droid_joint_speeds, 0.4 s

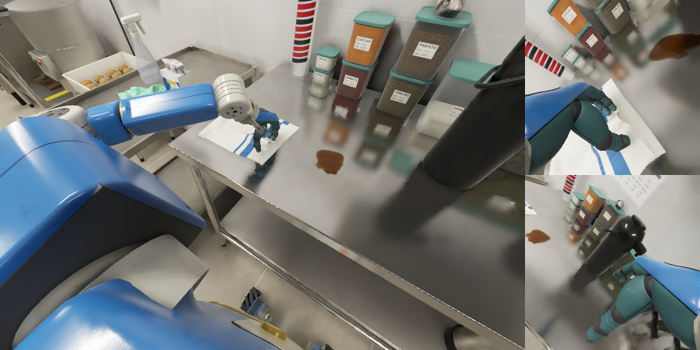R joints 85 102 -46 129 -79 79 -136, 439 -250 1157, 0 0 -100, 99 17 0, 96, tips 15 -12 123, 21 106 124, 4 106 125. L joints 19 76 -21 121 55 -65 42, 527 321 876, 0 0 -100, -100 5 0, 52, tips 15 -13 125, 21 -80 125, 4 -80 125. Torso joints 542. Base. Head 35 51. Camera 115 44 1327, 52 36 -78, 57 -82 0

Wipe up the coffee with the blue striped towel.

[0.00, 0.00, 0.00, 0.00, 0.00, 0.00, 0.00, 0.00, 0.000, 0.000, 0.000, 0.000, 0.000, 0.000, 0.000, 0.000, 0.000, 0.00, 0.00, 0.00, 0.00, 0.00, 0.00, 0.00, 0.61, 0.000, -0.020, 0.000, 0.000, 0.020, 0.000, 0.000, 0.019, 0.000, 0.000, 0.000, 0.000, 0.000, 0.00, 0.00]
